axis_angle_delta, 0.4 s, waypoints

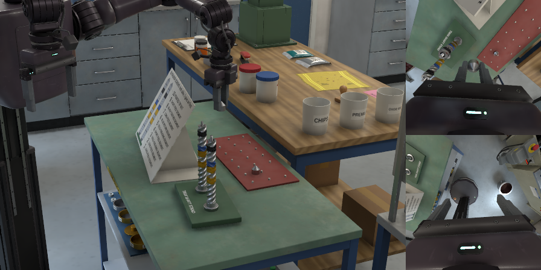R 396 -199 468, 0 0 -100, 0 -100 0, 110. L 469 385 289, 0 0 -100, 5 100 0, 27. Base. Camera 1398 -1026 924, -53 75 -40, 82 58 0

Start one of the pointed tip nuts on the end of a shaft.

right position: 0.0 0.0 0.0; rotation: 0.83 -0.56 -0.02 0.1
left position: 0.5 -6.8 1.1; rotation: -0.02 0.03 1.00 13.6; gripper: 0.0
base: 0.0 0.0 0.0
